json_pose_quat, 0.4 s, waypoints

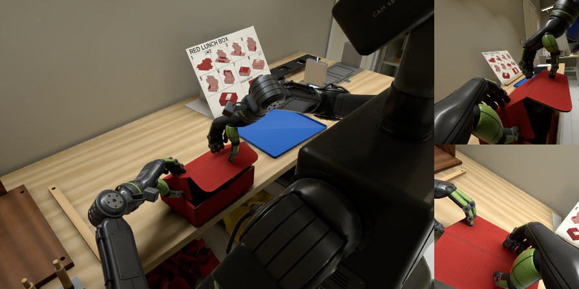R 423 -25 965, -4 18 -98, 100 2 -4, 46, tips 15 16 124, 21 77 125, 4 78 125, -13 78 122, -27 80 109. L 454 100 919, -10 -71 -69, -64 58 -50, 45, tips 15 -16 125, 21 -77 125, 4 -77 125, -12 -78 121, -28 -80 109. Base. Camera -85 441 1482, 61 -54 -58, -67 -74 -3
{"right": {"position": [0.423, -0.025, 0.965], "rotation": [0.078, -0.699, -0.709, -0.049], "gripper": 0.046, "thumb": [0.015, 0.016, 0.124], "index": [0.021, 0.077, 0.125], "middle": [0.004, 0.078, 0.125], "ring": [-0.013, 0.078, 0.122], "little": [-0.027, 0.080, 0.109]}, "left": {"position": [0.454, 0.100, 0.919], "rotation": [0.176, 0.298, -0.871, 0.349], "gripper": 0.045, "thumb": [0.015, -0.016, 0.125], "index": [0.021, -0.077, 0.125], "middle": [0.004, -0.077, 0.125], "ring": [-0.012, -0.078, 0.121], "little": [-0.028, -0.080, 0.109]}, "base": [0.000, 0.000, 0.000]}

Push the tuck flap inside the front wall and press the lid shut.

{"right": {"thumb": [0.016, 0.017, 0.124], "middle": [0.004, 0.077, 0.125]}, "left": {"position": [0.481, 0.108, 0.933], "rotation": [0.158, 0.269, -0.897, 0.314], "gripper": 0.082, "thumb": [0.015, 0.001, 0.125], "index": [0.021, -0.098, 0.125], "middle": [0.004, -0.097, 0.125], "ring": [-0.012, -0.095, 0.121], "little": [-0.028, -0.095, 0.107]}}
